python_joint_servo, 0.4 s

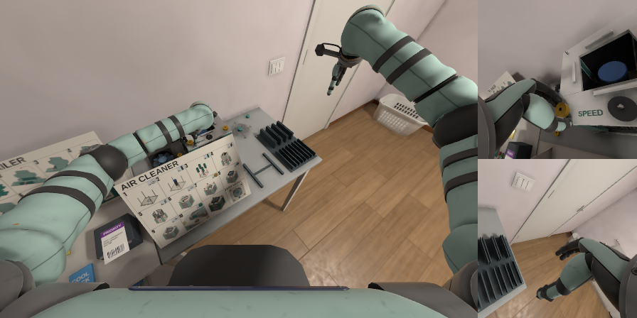R joints 75 54 -49 73 86 -110 96, 620 -323 407, -3 0 -100, 84 -54 -3, 69, tips 12 -2 104, 18 80 105, 3 80 105. L joints 61 30 -59 71 79 -130 160, 561 206 192, 0 0 -100, -38 -93 0, 34, tips 13 -16 105, 18 -62 105, 4 -63 105. Torso joints 385. Base. Head 0 52. Camera 78 -1 705, 61 0 -79, 0 -100 0
right.servo_j([1.301, 0.935, -0.851, 1.276, 1.495, -1.921, 1.672])
right.gripper.move(0.069)
right.move_thumb(0.012, -0.002, 0.104)
right.move_index(0.018, 0.080, 0.105)
right.move_middle(0.003, 0.080, 0.105)
left.servo_j([1.063, 0.521, -1.022, 1.245, 1.377, -2.272, 2.788])
left.gripper.move(0.034)
left.move_thumb(0.013, -0.016, 0.105)
left.move_index(0.018, -0.062, 0.105)
left.move_middle(0.004, -0.063, 0.105)
torso.move(0.385)
base.move(0.000, 0.000, 0.000)
head.move(-0.001, 0.899)

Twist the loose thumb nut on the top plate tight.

right.servo_j([1.301, 0.934, -0.851, 1.275, 1.494, -1.921, 1.672])
left.servo_j([1.063, 0.520, -1.022, 1.244, 1.377, -2.272, 2.786])
left.gripper.move(0.021)
left.move_thumb(0.013, -0.024, 0.105)
left.move_index(0.018, -0.056, 0.105)
left.move_middle(0.004, -0.055, 0.105)
head.move(-0.001, 0.897)
